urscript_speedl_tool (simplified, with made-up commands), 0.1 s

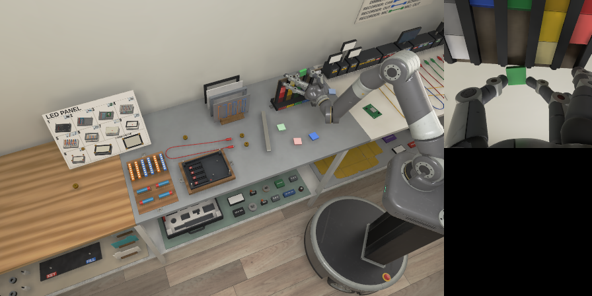R 425 1110 1175, -36 -6 93, -93 1 -36, 36, tips 0 -33 176, 30 110 168, 0 26 178, -30 109 169. Base. Camera 1334, 0 84 54, 100 0 0

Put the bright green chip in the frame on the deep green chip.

speedl(in_tool([0.013, -0.015, 0.007, -0.06, -0.01, 0.45]), a=5)
rq_move(220)
set_thumb([0.000, 0.000, 0.000])
set_index([0.000, 0.000, 0.000])
set_middle([0.000, 0.000, 0.000])
set_ring([0.000, 0.000, 0.000])
set_base([0.000, 0.000, 0.00])
